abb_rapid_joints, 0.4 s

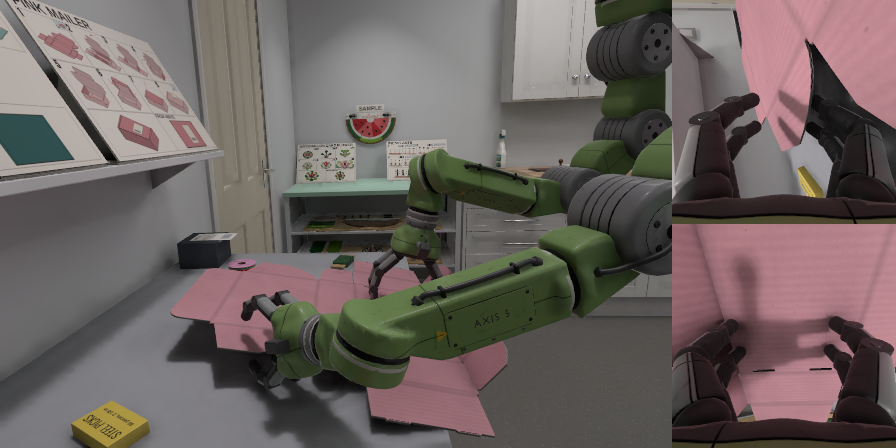R joints -18 -9 49 66 35 -115 51, 534 -69 886, 23 1 -97, 97 8 23, 100, tips 18 -58 146, 18 58 147, -18 58 147, -18 -57 147. L joints 15 37 3 37 93 -68 -80, 756 163 919, 66 -67 -34, -16 31 -94, 54, tips 18 35 147, 18 -35 147, -18 -36 146, -18 36 147. Torso joints 762. Base. Camera 587 725 1215, 9 -97 -22, -100 -8 -4
T_ROB_R: MoveAbsJ [-17.6,-8.5,49.0,66.3,34.9,-115.1,50.6], vmax, fine, tool0;
T_ROB_R: g_MoveTo 100.0;
T_ROB_R: Set_thumb [18.3,-58.1,146.5];
T_ROB_R: Set_index [18.4,57.9,147.0];
T_ROB_R: Set_middle [-18.4,57.9,147.0];
T_ROB_R: Set_ring [-18.4,-56.8,146.6];
T_ROB_L: MoveAbsJ [14.7,36.8,3.3,37.2,93.1,-68.2,-80.1], vmax, fine, tool0;
T_ROB_L: g_MoveTo 53.8;
T_ROB_L: Set_thumb [18.4,34.6,146.7];
T_ROB_L: Set_index [18.4,-35.2,146.8];
T_ROB_L: Set_middle [-18.4,-35.8,146.4];
T_ROB_L: Set_ring [-18.4,35.7,146.7];
Set_torso [761.9];
Set_base [0.0,0.0,0.0];

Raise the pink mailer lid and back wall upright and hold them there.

T_ROB_R: MoveAbsJ [-16.7,-3.5,48.6,59.6,38.4,-118.9,52.3], vmax, fine, tool0;
T_ROB_R: g_MoveTo 99.8;
T_ROB_R: Set_thumb [18.3,-57.0,146.5];
T_ROB_R: Set_index [18.4,58.3,146.9];
T_ROB_R: Set_middle [-18.4,58.3,146.9];
T_ROB_R: Set_ring [-18.4,-47.9,148.3];
T_ROB_L: MoveAbsJ [13.4,41.1,2.9,35.3,90.2,-71.2,-84.5], vmax, fine, tool0;
T_ROB_L: g_MoveTo 38.7;
T_ROB_L: Set_thumb [18.4,26.5,146.7];
T_ROB_L: Set_index [18.4,-26.8,146.9];
T_ROB_L: Set_middle [-18.4,-27.9,146.4];
T_ROB_L: Set_ring [-18.4,27.8,146.7];
Set_base [0.0,-0.2,0.0];
